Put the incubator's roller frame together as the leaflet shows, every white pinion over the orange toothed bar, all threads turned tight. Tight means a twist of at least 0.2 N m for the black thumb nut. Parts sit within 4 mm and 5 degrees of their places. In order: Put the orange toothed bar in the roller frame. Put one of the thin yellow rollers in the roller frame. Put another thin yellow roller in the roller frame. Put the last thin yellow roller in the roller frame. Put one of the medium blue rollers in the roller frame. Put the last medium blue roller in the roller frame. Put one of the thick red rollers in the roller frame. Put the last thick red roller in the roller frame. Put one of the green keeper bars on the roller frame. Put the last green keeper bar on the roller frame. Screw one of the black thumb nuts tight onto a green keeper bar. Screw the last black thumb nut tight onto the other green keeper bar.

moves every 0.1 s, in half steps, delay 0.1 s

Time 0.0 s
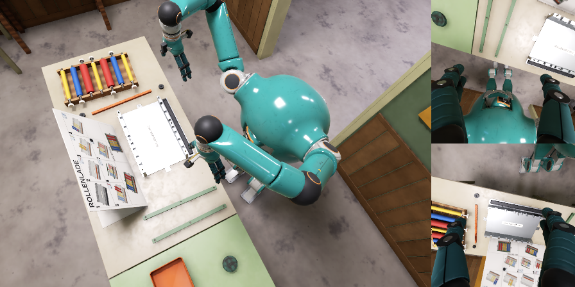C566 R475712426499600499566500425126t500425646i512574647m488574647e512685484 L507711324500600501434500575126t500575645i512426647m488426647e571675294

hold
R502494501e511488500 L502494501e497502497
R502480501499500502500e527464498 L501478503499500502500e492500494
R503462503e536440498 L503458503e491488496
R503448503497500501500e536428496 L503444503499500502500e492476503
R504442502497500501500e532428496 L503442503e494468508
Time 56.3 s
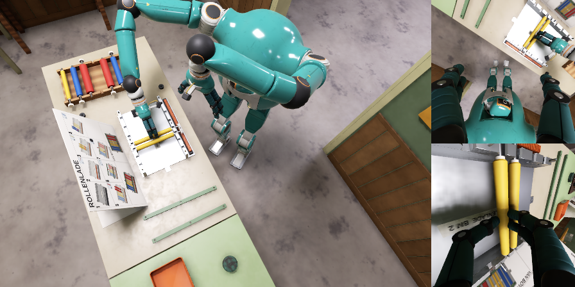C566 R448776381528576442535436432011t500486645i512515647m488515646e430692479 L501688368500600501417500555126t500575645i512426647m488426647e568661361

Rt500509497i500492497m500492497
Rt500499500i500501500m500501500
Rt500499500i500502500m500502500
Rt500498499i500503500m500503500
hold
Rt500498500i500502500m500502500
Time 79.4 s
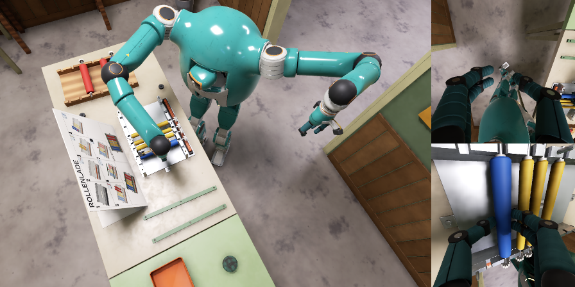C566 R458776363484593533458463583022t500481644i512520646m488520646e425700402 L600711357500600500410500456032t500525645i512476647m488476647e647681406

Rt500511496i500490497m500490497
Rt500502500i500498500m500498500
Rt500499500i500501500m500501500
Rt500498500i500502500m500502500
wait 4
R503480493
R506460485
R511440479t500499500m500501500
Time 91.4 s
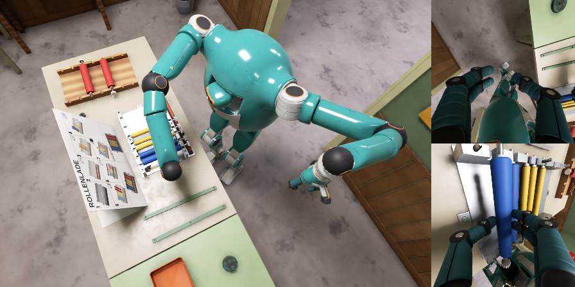C566 R462772354473579555464439571021t500482645i512520646m488520647e462697389 L587711305500600500401500489032t500525645i512476647m488476647e648681336

hold
R499502497
R501508498
R502512501
R502512501
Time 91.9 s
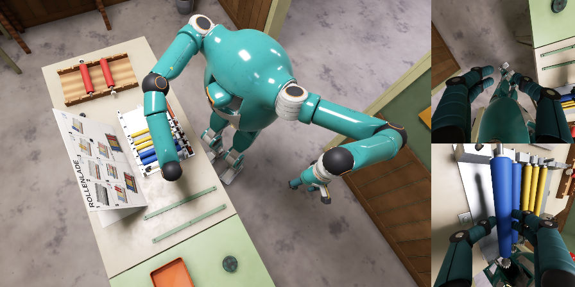C566 R462773353473579555464439571021t500482645i512520646m488520647e462698389 L587711305500600500401500489032t500525645i512476647m488476647e648681336

R500512500
R500512500
R500510500
R500510500
R500508500
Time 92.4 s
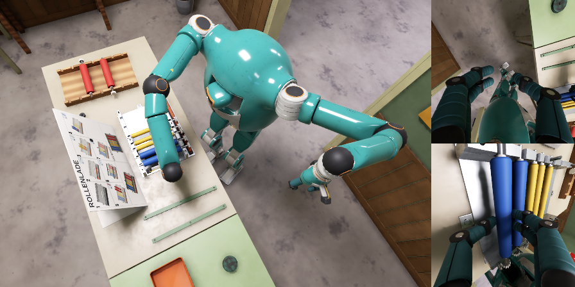C566 R462776354473579555464439571021t500482645i512520646m488520647e463700389 L587711305500600500401500489032t500525645i512476647m488476647e648681336

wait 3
R500500500t500510496i500491497m500491497
Rt500499500i500499500m500499500
Rt500499500i500502500m500502500
Rt500498500i500503500m500503500
Rt500498500i500503500m500503500
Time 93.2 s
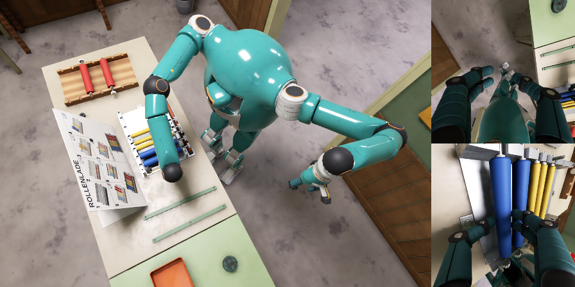C566 R462777354473579555464439571025t500479646i512521647m488521647e463701389 L587711305500600500401500489032t500525645i512476647m488476647e648681336

hold
Rt500498500i500500499m500501500
Ri500499500
hold
Rt500499500i500500501
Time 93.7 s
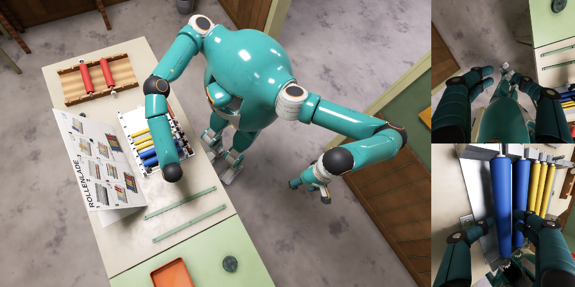C566 R462777354473579555464439571030t500477646i512523646m488524647e463701389 L587711305500600500401500489032t500525645i512476647m488476647e648681336

hold
hold
R506480485t500495500i500505500m500505500
R514456471
R515428463499504502500
R507416473497512503500t500498500
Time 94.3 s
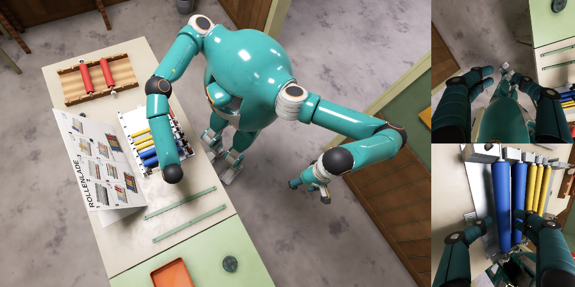C566 R464772351473579555464439571037t500472646i512526647m488527647e466700388 L587711305500600500401500489032t500525645i512476647m488476647e648681336

R480438516490520502500e469434522
R452472562488528504500e417422554
R435494592487534505500e394430577
R431500603484538506500
R429496607482540506500
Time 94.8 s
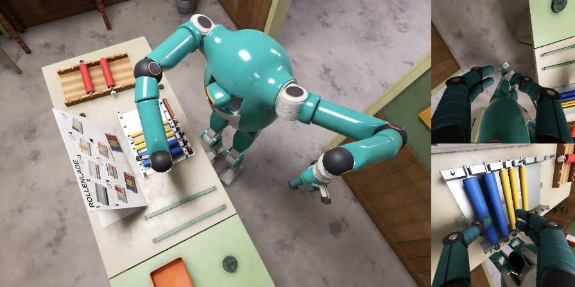C566 R457760358481583552482445581040t500471646i512528647m488529647e454684396 L587711305500600500401500489032t500525645i512476647m488476647e647682336

R428498609482540506500
R428500609484540506500
R428500609484540506500
R428500609484538506500
R427500608484538506500
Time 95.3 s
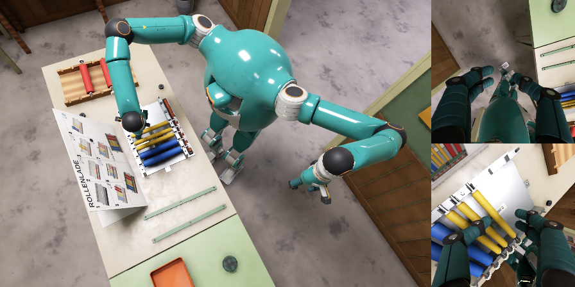C566 R438760387493590542517459590040t500471646i512528647m488529647e431673428 L587711305500600500401500489032t500525645i512476647m488476647e647682336

R427498606484538506500
R429498607482538506500
R429500607482538506500
R429500607484540506500
R429500607484540506500
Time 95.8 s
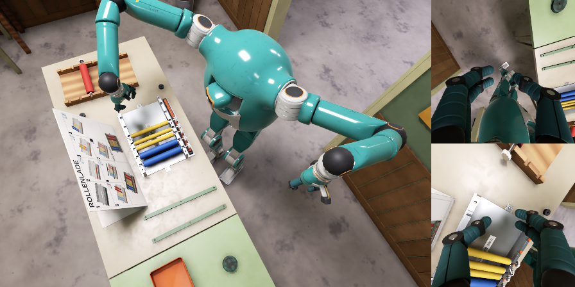C566 R418759415501596528550476583040t500471646i512528647m488529647e424673467 L587711305500600500401500489032t500525645i512476647m488476647e647682336

R429500607484538506500
R428502609484538506500
R429502607484538506500
R428500604484538506500
R429500602484538506500
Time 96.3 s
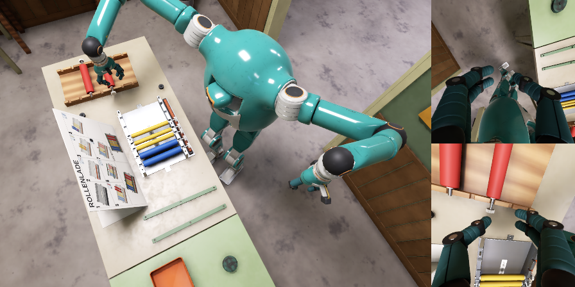C566 R399760445503599512578490562040t500471646i512528647m488529647e432680501 L587711305500600500401500489032t500525645i512476647m488476647e647682336

R438512591486534507500
R453532571489526506500
R471544542494514504500
R486544518
R497530501
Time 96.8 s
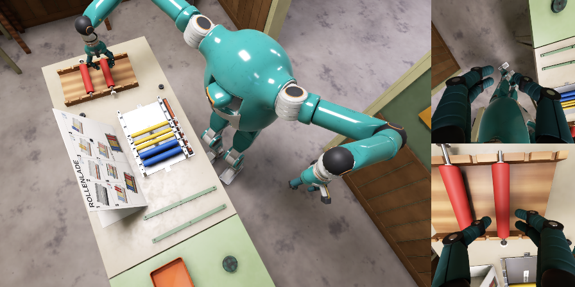C566 R385765466500600500592500539040t500471646i512528647m488529647e439685512 L587711306500600500401500489032t500525645i512476647m488476647e647682336

R501514498
hold
R502500501500502500500
hold
hold
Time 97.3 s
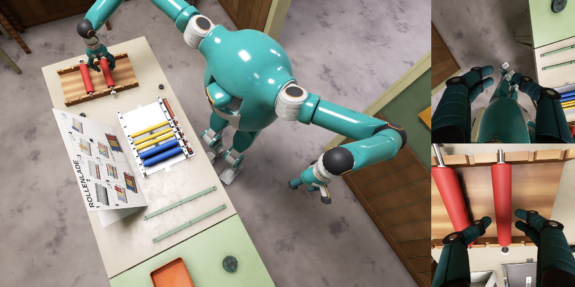C566 R384769466499600500592501539040t500471646i512528647m488529647e438685511 L587711305500600500401500489032t500525645i512476647m488476647e647682336

R500520500
R498538499
R498542499
R498532499
R499518502
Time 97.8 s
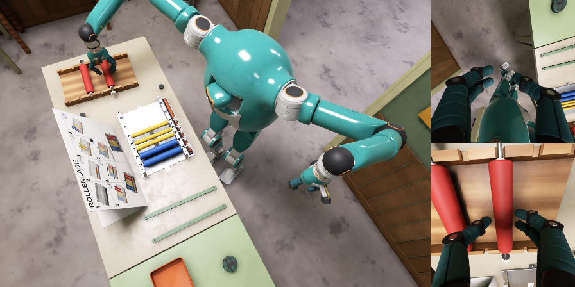C566 R384775466500600500592500539040t500471646i512528647m488529647e436685509 L587711305500600500401500489032t500525645i512476647m488476647e647682336

hold
hold
hold
Rt500505500i500494500m500494500
hold
Rt500505500i500494500m500494500
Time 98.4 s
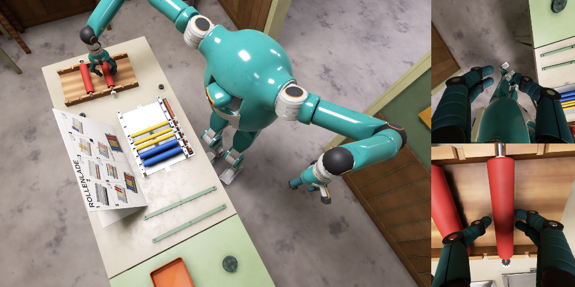C566 R384778466499600500592500539039t500471646i512527647m488528647e436685508 L587711305500600500401500489032t500525645i512476647m488476647e647682336

Rt500505500i500500499m500499500
Rt500505499i500496499m500496499
Rt500512496i500489497m500489497
Rt500519492i500482494m500483494
Rt500521492i500481494m500482494
Rt500521492i500481494m500481494
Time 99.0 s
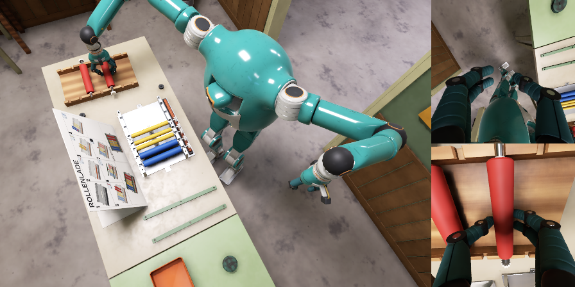C566 R384778466499600500592500539029t500477645i512524646m488524647e436685509 L587711305500600500401500489032t500525645i512476647m488476647e647682336

Rm500482494
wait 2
R501472498
R504440495500498500500
R517418479500486500500
R537414457500470500500
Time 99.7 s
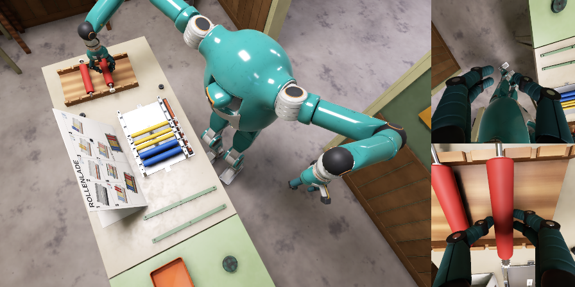C566 R385769465499600500592501540029t500477645i512523646m488523647e438685511 L587711305500600500401500489032t500525645i512476647m488476647e647682336

R559440427500448500500
R576476406500434500500
R585498397501426498500
R587500396501426498500
R587500396500426500500
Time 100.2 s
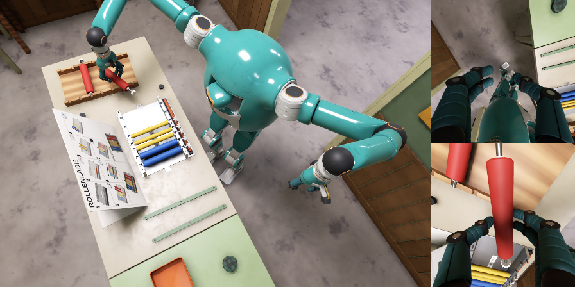C566 R403759443499600500557500582029t500477645i512523646m488523647e437683509 L587711305500600500401500489032t500525645i512476647m488476647e647682336

R585500395498426499500e463482428
R585500395499426497500e462476415
R585498395501426498500e465474403
R586500397501426498500
R582506402498428499500
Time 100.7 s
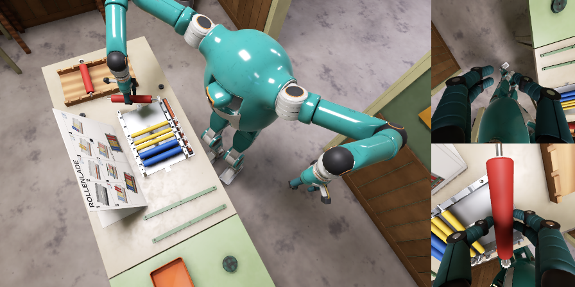C566 R426759414499600501491499600029t500477645i512523646m488523647e427678488 L587711305500600500401500489032t500525645i512476647m488476647e648681336

R563524422498444499500
R544542447498462499500
R522548473498482499500
R506544492498494499500
R499526502e499504491
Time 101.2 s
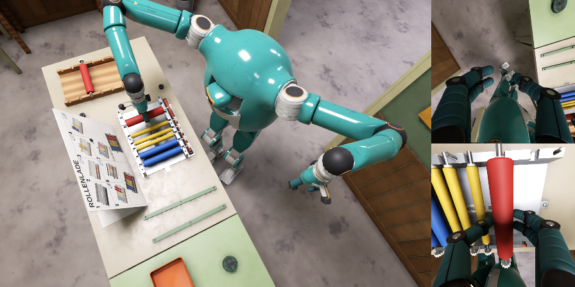C566 R439768399499600500455500589029t500477645i512523646m488523647e422679466 L587711305500600500401500489032t500525645i512476647m488476647e647681336

R499508502e502496496
R500498500500500500500e501498498
hold
hold
hold
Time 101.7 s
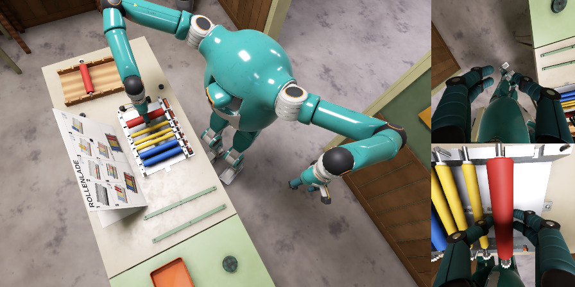C566 R439770399500600500454500589029t500477645i512523646m488523647e422680464 L587711305500600500401500489032t500525645i512476647m488476647e647682336

R500500500
R498502499
R498508499500502500500
R498510499
R500512500
R500512500
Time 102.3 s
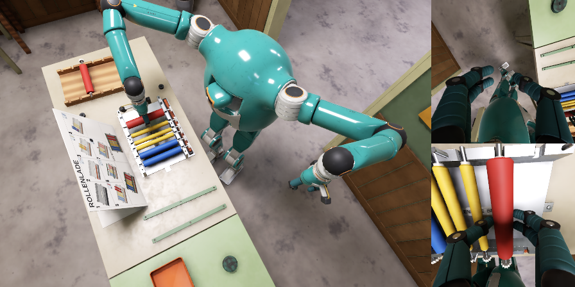C566 R439772399500600500455500589029t500477645i512523646m488523647e421680464 L587711305500600500401500489032t500525645i512476647m488476647e647682336

R500512500
R500510500499502502500
R500510500
R500508500500500500500
hold
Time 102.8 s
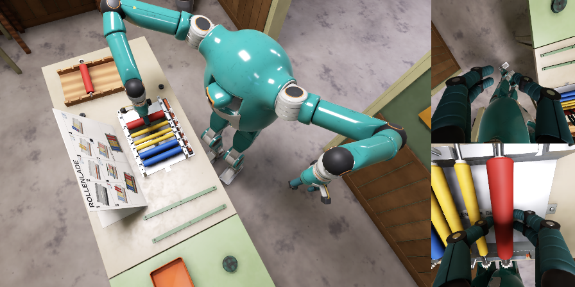C566 R439775399499600499456500590029t500477645i512523646m488523647e421682463 L587711305500600500401500489032t500525645i512476647m488476647e647682336

hold
hold
R500500500t500511497i500491498m500491498
Rt500499500i500499500m500499500
Rt500499500i500501500m500502500
Rt500498500i500503500m500503500
Rt500498500i500503500m500503500
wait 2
Rt500499500
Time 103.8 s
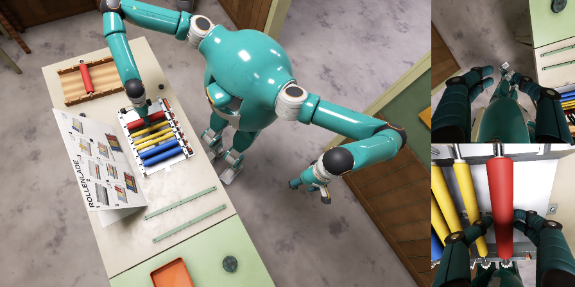C566 R439775399499600500456500590036t500473646i512527647m488527647e421682463 L587711305500600500401500489032t500525645i512476647m488476647e647682336

hold
Rt500499500
hold
hold
R500474500t500499500i500501500m500501500
R497448503500502500500
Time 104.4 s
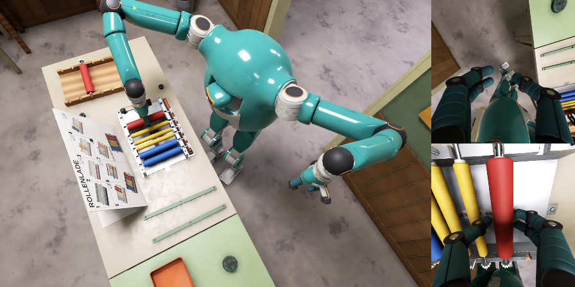C566 R439775399499600500456500590038t500472646i512527647m488527647e421682463 L587711305500600500401500489032t500525645i512476647m488476647e647682336

R478428517500514500500
R455426535500528500500i500501500
R427452554500544500500e517484583
R406482569500558500500
R397498576500562500500
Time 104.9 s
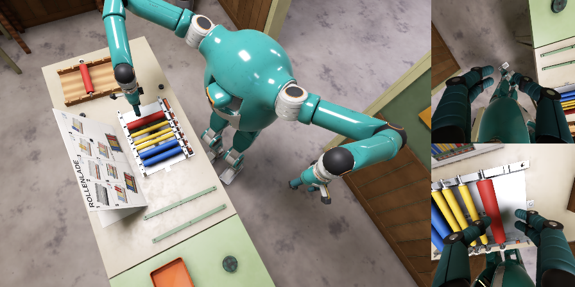C566 R430760406499600499474501597040t500471646i512528647m488528647e424677477 L587711305500600500401500489032t500525645i512476647m488476647e647682336

R398502577502562501500
R397500576502564501500
R397500574500562500500
R397500576500562500500
R397502576502562501500e509502519
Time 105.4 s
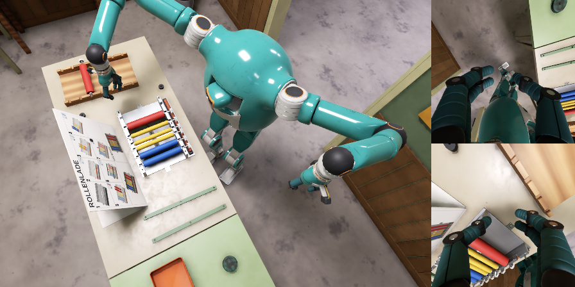C566 R402759426500600499532501595040t500471646i512528647m488528647e428681494 L587711305500600500401500489032t500525645i512476647m488476647e647682336

R397500576502562501500
R397498576501564503500
R398502577502564501500
R403506572500558500500
R421522558501546503500
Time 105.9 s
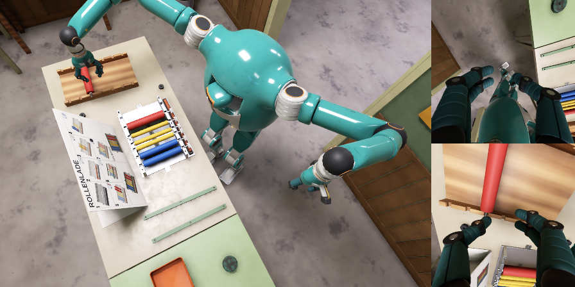C566 R374759447500600500579500561040t500471646i512528647m488528647e429682496 L587711305500600500401500489032t500525645i512476647m488476647e647682336

R444540540501532503500
R473546519501516503500
R491538505
R500522500
R500508500500500500500
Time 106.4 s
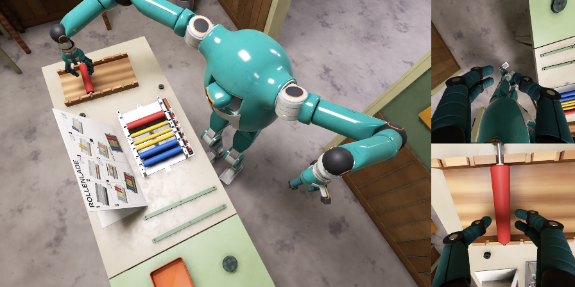C566 R362768457499600500592500539040t500471646i512528647m488528647e425687490 L587711305500600500401500489032t500525645i512476647m488476647e647682336

hold
hold
R499520497e496500490
R497538497
R497542497
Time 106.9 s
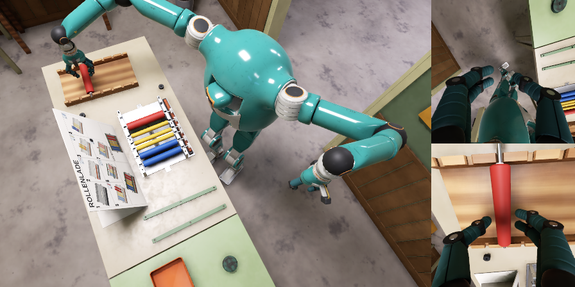C566 R362771457499600500592500539040t500471646i512528647m488528647e425687489 L587711305500600500401500489032t500525645i512476647m488476647e647682336

R497532501
R500518500
R500506500
hold
hold
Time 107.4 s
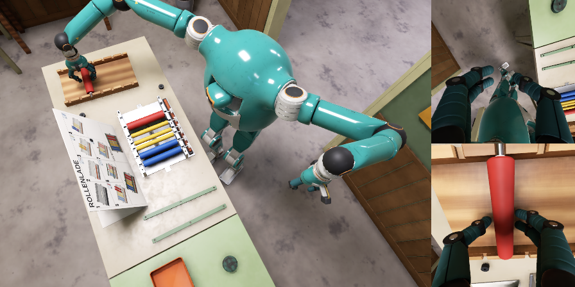C566 R361778456499600500592500539040t500471646i512528647m488528647e423690487 L587711305500600500401500489032t500525645i512476647m488476647e647682336

Rt500506500i500494500m500494500
hold
Rt500506500i500494500m500494500
Rt500501499i500498499m500498499
Rt500509497i500493498m500493498
Rt500517494i500487496m500486496
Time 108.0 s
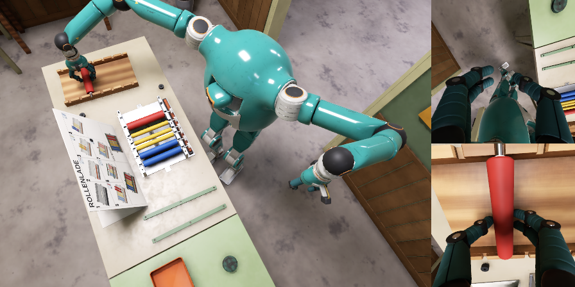C566 R361778456500600500592500539033t500475646i512525647m488525647e423690487 L587711305500600500401500489032t500525645i512476647m488476647e647682336

Rt500523491i500482494m500482494
R500500500t500521492m500482494
Ri500481494m500481494
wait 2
R500472500
R503442497500502500500
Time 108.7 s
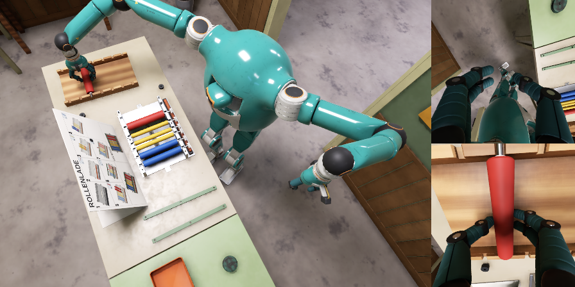C566 R361778456500600500592500539029t500477645i512524647m488524647e423690487 L587711305500600500401500489032t500525645i512476647m488476647e647682336

R521416487497512497500
R546410474497526492500
R576438454496544488500
R600478438494560482500
R611498432493566480500e516488524
